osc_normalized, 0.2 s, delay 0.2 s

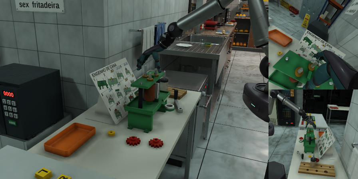R 595 -192 1026, 5 13 -99, 94 -35 0, 96, tips 15 -12 123, 21 104 125, 4 106 125, -13 107 121, -28 104 102. Base. Camera 591 1088 1380, 6 -94 -34, -100 -7 1

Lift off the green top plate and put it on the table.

[-0.009, 0.012, -0.103, -0.011, 0.019, -0.007, -1.00, 0.000, 0.000, 0.000, 0.000, 0.000, 0.000, 0.000, 0.000, 0.000, 0.000, 0.000, 0.000, 0.000, 0.000, 0.000, 0.000, 0.000, 0.000]
